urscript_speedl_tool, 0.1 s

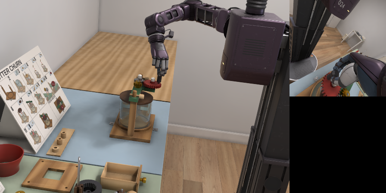R 110 466 1398, -1 100 3, 32 3 -95, 17, tips 12 23 104, 20 52 106, 6 53 105, -9 36 47, -18 35 43. Base. Camera 710, 4 38 92, 99 -10 0

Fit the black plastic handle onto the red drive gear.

speedl(in_tool([0.002, -0.002, 0.020, 0.00, 0.00, 0.00]), a=5)
rq_move(247)
set_thumb([0.000, 0.000, 0.000])
set_index([0.000, 0.000, 0.000])
set_middle([0.000, 0.000, 0.000])
set_ring([0.000, 0.000, 0.000])
set_little([0.000, 0.000, 0.000])
set_base([0.000, 0.000, 0.00])
